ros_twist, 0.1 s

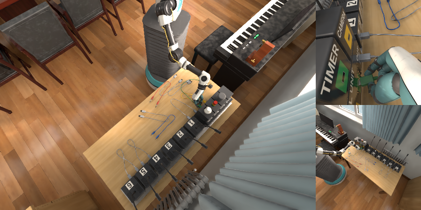R 546 -576 54, 61 -34 -72, -61 -78 -15, 0, tips 3 44 119, 16 65 126, 7 45 63, -10 43 56, -22 42 51. Base. Camera 424 -1103 1199, -15 31 -94, 90 44 0

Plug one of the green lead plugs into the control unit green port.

twist: {linear: {x: 0.005, y: 0.001, z: 0.001}, angular: {x: 0.03, y: -0.01, z: -0.06}}
gripper: {position: 0.000}
thumb: {thumb_x: 0.000, thumb_y: 0.000, thumb_z: 0.000}
index: {index_x: 0.000, index_y: 0.000, index_z: 0.000}
middle: {middle_x: 0.000, middle_y: 0.000, middle_z: 0.000}
ring: {ring_x: 0.000, ring_y: 0.000, ring_z: 0.000}
little: {little_x: 0.000, little_y: 0.000, little_z: 0.000}
cmd_vel: {linear: {x: 0.000, y: 0.000}, angular: {z: 0.00}}
